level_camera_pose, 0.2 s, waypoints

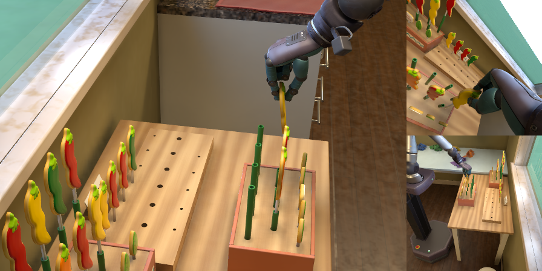R 162 548 963, 2 99 12, -99 0 16, 0, tips 15 36 124, 16 55 126, 7 45 64, -10 43 57, -22 42 51. Base. Camera 863, 1 56 83, 100 -2 0
R541637491502599512401500516000t500500500i500500500m500500500r500500500l500500500 B500500500

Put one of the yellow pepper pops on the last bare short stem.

R542640491493599510402492516000t501508498i501492498r500500499 B500501500
